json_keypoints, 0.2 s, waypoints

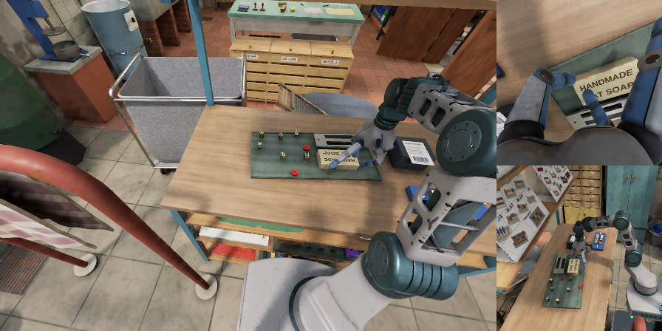R 532 -153 92, 0 0 -100, 87 48 0, 24, tips 0 -21 157, 124 0 138, 0 21 157, -124 0 138. Base. Camera 14 174 651, 60 9 -79, 15 -99 0
{"arm": {"points": [532.5, -152.3, 212.1, 513.3, -163.1, 92.1, 551.5, -142.0, 92.1], "thumb": [0.0, -21.1, 157.5], "index": [124.1, 0.0, 137.9], "middle": [0.0, 21.5, 157.5], "ring": [-124.1, 0.0, 137.9]}, "base": [0.0, 0.0, 0.000]}

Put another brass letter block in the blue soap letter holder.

{"arm": {"points": [556.5, -91.0, 212.0, 539.3, -104.7, 92.0, 573.7, -77.9, 92.0], "thumb": [0.0, -21.5, 156.9], "index": [124.0, 0.0, 138.0], "middle": [0.0, 21.6, 157.4], "ring": [-124.0, 0.0, 138.0]}}
